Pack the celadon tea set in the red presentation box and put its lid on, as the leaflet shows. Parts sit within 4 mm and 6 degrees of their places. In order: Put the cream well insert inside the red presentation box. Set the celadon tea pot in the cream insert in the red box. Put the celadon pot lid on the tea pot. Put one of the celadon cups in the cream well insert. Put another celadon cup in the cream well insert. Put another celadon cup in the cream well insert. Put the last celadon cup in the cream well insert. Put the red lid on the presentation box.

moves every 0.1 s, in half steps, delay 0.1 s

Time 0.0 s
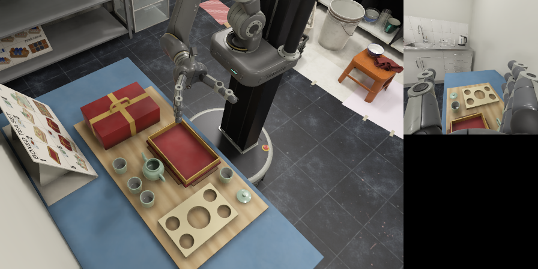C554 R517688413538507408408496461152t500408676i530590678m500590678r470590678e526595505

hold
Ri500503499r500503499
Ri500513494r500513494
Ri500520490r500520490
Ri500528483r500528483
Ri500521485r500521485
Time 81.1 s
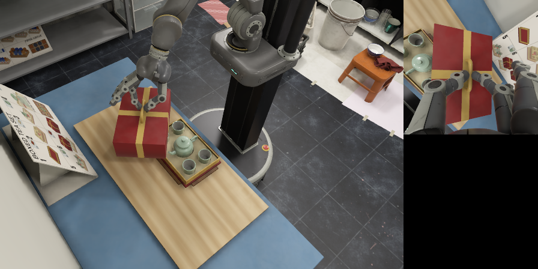C554 R468713430473586456404470501003t500485675i530597676m500511678r470596676e542590511

R554484479499462497500
R555484481501464498500
R559482483501464498500
R562484486499464497500
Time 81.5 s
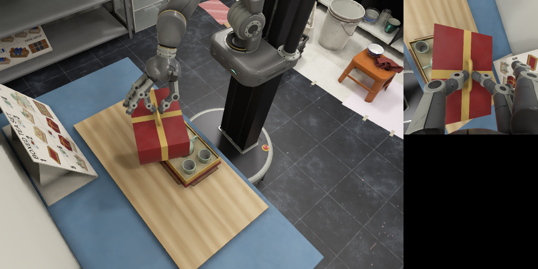C554 R480709425487586450408470474003t500485675i530597676m500511678r470596676e546590513

R563484489499464497500
R563488489501464498500
R565492490501464498500
R554512490501470498500
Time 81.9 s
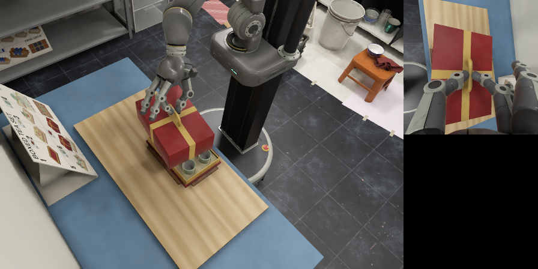C554 R495706422501586449419471450003t500485675i530597676m500511678r470596676e551589514

R535544493500480500500
R517566496499490497500
R504568500499496497500
R501558503
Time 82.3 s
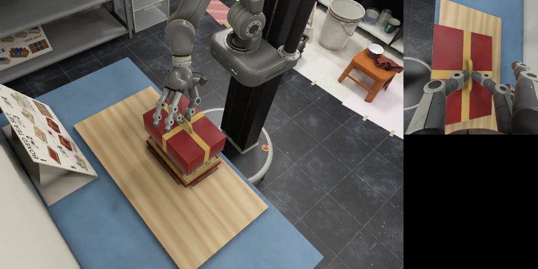C554 R501716421509586449426471439003t500485675i530597676m500511678r470596676e545590511

R501538503
R499522502
R499512502
hold
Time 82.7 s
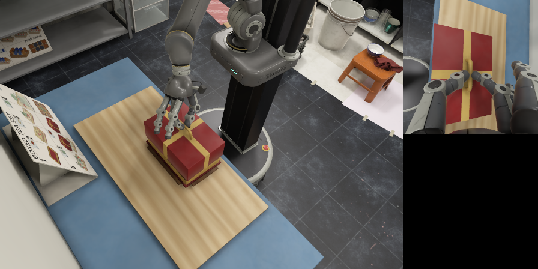C554 R502724421509586449426471439003t500485675i530597676m500511678r470596676e537592508

hold
hold
R502502501499502502500
R502506501497504503500
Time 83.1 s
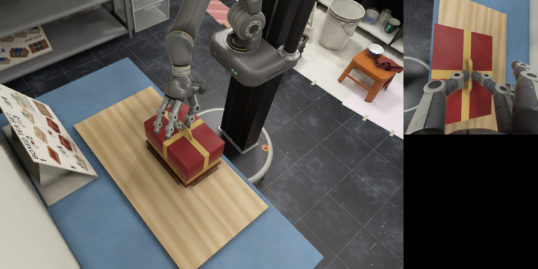C554 R501725421508586449426471439003t500485675i530597676m500511678r470596676e537592508

R502512501
R502520501
R500526500
R500528500
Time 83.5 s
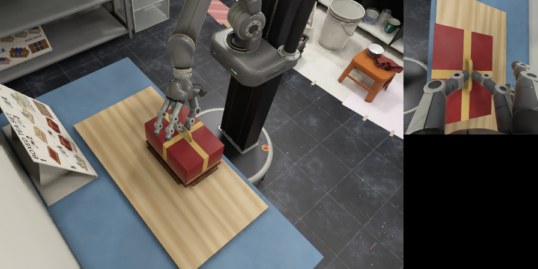C554 R502728421507585448425469441003t500485675i530597676m500511678r470596676e535592507

R502526501
R501522503
R499512502
hold
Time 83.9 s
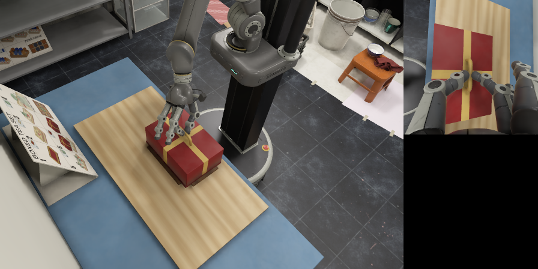C554 R502734421507585448425470441003t500485675i530597676m500511678r470596676e529594506

R500500500
hold
Rt500516493m500476488r500499500
Rt500506498m500492497
Rt500499500m500501500r500501500
Rt500498500m500502500r500501500
Rt500497500m500502500
Rt500496500m500503500
Rt500488500i500513492m500513500r500514492
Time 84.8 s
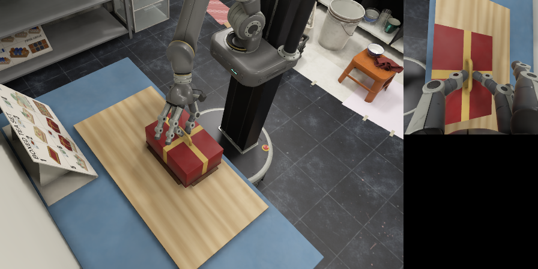C554 R502734421507585448425469441009t500482676i530597676m500514678r470596676e528594506

Rt500490500i500517490m500511500r500517490
Rt500493500i500516490r500516490
Ri500516489r500515490
Ri500512491r500511491
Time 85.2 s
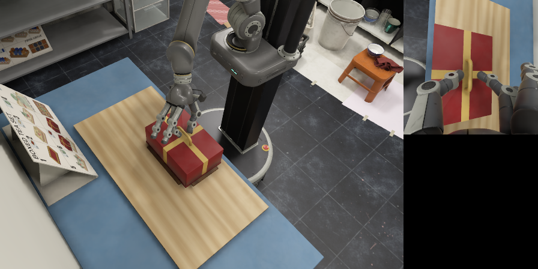C554 R502734421507585448425469441029t500473676i530613666m500525678r470613666e528594505

Rr500509493
Ri500504497
Ri500502498r500505496
hold
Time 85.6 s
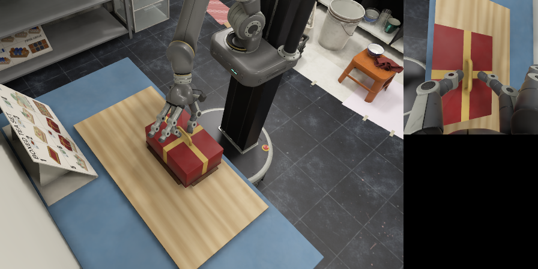C554 R502734421507585448425469441030t500472676i530623658m500525678r470623659e528594505

hold
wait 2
R500494500
R500472500
R500446500t500496500m500504500
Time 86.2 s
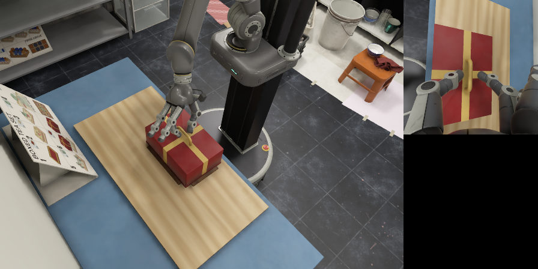C554 R502734421507585448425469441030t500472676i530625657m500525678r470623658e529594506

R500422500t500490500m500510500
R500406500
R500408500
R500418500
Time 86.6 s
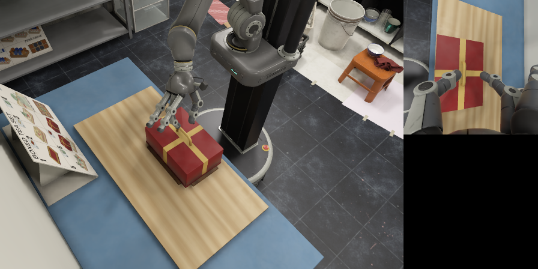C554 R502717421506585447425469441044t500465676i530625657m500533678r470623658e544590511

R500442500
R501466498
R501484498
R498490499
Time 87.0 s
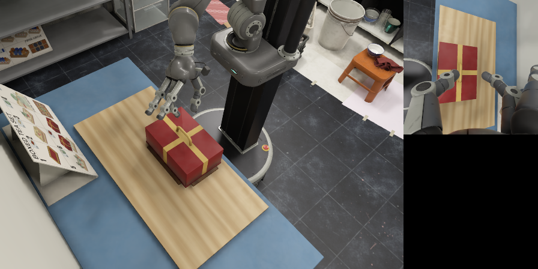C554 R502704421506585448425469441050t500462676i530625657m500535678r470623658e554589515

hold
hold
hold
hold
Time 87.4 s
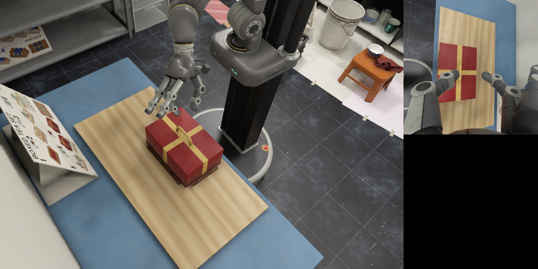C554 R502703421507585448425469441050t500462676i530625657m500535678r470623658e555589516

hold
hold
hold
hold
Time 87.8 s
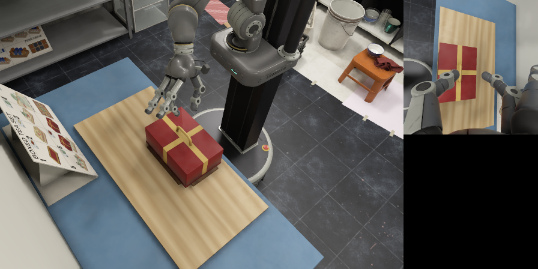C554 R502703421507585448425469441050t500462676i530625657m500535678r470623658e555589516

hold
hold
hold
hold
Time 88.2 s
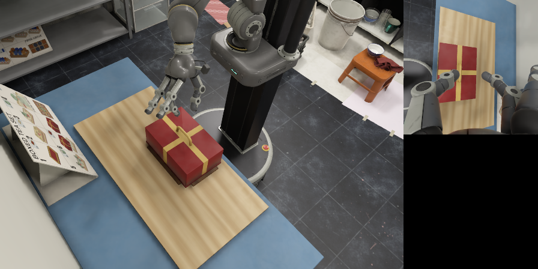C554 R502703421507585448425469441050t500462676i530625657m500535678r470623658e555589516

done
